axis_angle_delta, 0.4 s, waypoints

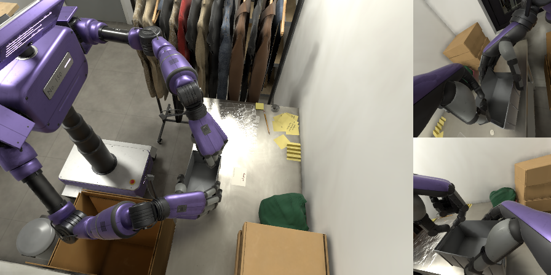R 878 -340 140, 7 76 -64, 100 -9 0, 151, tips 25 -8 219, 37 169 219, 7 170 220, -22 169 214, -49 179 180. L 892 -236 189, 1 0 -100, -66 75 0, 1, tips 29 -62 196, 31 -99 199, 12 -78 113, -18 -74 101, -38 -72 92. Camera 996 -789 1287, -9 52 -85, 99 16 -1

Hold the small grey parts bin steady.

right position: 0.0 3.1 0.1; rotation: 0.07 -0.08 0.99 7.1; gripper: 13.6; thumb: 0.0 2.5 0.4; index: -0.1 -2.0 0.2; middle: 0.0 -0.9 0.0; ring: 0.0 -0.4 0.1; little: 0.0 -0.1 0.1
left position: -1.1 -1.0 -3.5; rotation: -0.04 0.05 -1.00 5.8; gripper: 0.0; thumb: 0.1 -0.5 -0.2; index: 0.0 0.4 -0.2; middle: 0.0 0.0 0.0; ring: 0.0 0.0 0.0; little: 0.1 0.0 0.0
